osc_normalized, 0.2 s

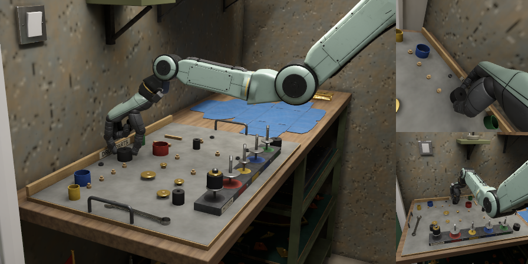R 759 249 44, 0 0 -100, 87 50 0, 20, tips 20 29 148, 20 84 150, 8 52 80, -13 49 72. Base. Camera -164 1154 514, 57 -76 -31, -80 -60 1

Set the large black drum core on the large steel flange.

[-0.033, -0.004, 0.065, 0.000, 0.000, 0.000, 0.90, 0.000, 0.000, 0.000, 0.000, 0.000, 0.000, 0.000, 0.000, -0.020, 0.000, 0.004, -0.010, 0.000, 0.000, 0.000]
